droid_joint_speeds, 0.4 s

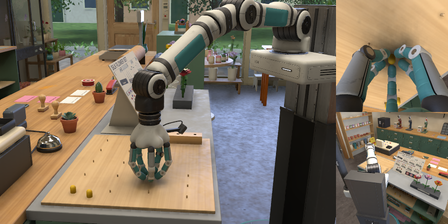R joints -24 76 44 0 59 -17, 723 293 30, 0 1 -100, 77 64 0, 24, tips 0 -20 147, 19 -6 147, 12 17 147, -12 16 147, -20 -6 147. Torso joints 822. Base. Camera 1008 1176 484, -34 -90 -29, -94 35 1

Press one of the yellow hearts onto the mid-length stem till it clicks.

[0.00, 0.00, 0.00, 0.00, 0.00, 0.00, 1.00, 0.000, 0.015, 0.000, -0.011, 0.005, 0.000, -0.006, -0.009, 0.000, 0.006, -0.009, 0.000, 0.011, 0.002, 0.000, 0.000, 0.000, 0.000, 0.000]
